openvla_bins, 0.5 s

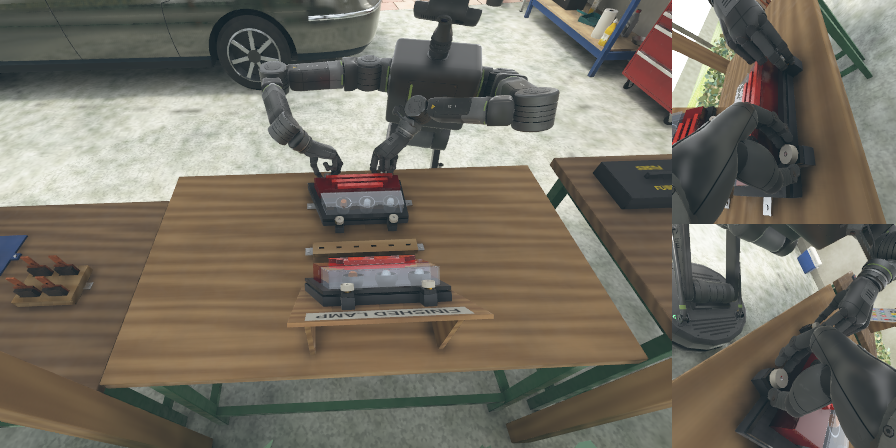R -29 -164 1083, 14 77 62, 92 -34 20, 30, tips 15 24 125, 24 69 125, 6 69 125, -10 40 66, -21 39 60. L 161 -169 1087, 5 80 60, 92 -26 28, 30, tips 15 -24 124, 24 -69 125, 7 -69 125, -10 -40 66, -22 -39 59. Base. Camera 783, -1 -63 -77

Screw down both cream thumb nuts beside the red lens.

128 128 128 128 128 128 46 128 133 128 128 123 128 128 123 128 128 128 128 128 128 128 128 128 128 128 128 128 51 128 124 128 128 132 128 128 133 128 128 128 128 128 128 128 128 128 128
